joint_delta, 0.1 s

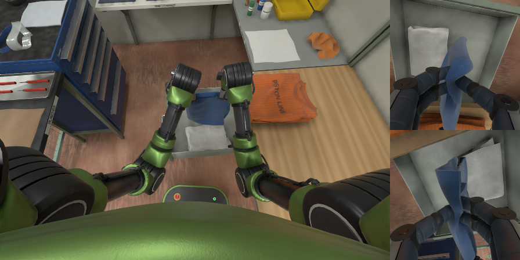R joints -17 11 118 -10 -86 -162, 551 -93 960, 8 8 -99, -100 6 -7, 1, tips 0 -8 142, 12 9 145, -12 10 145. L joints -26 11 118 -22 -89 -149, 532 45 959, 9 -7 -99, 98 20 7, 1, tips 0 9 143, 12 -9 145, -12 -9 145. Torso joints 608. Base. Head 3 66. Camera 93 3 1590, 40 2 -91, 5 -100 0

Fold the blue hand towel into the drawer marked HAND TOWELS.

R503497462501542505499t500512494i500489495m500489495 L509495464506541509499t500487494i500511495m500510496 B500500500
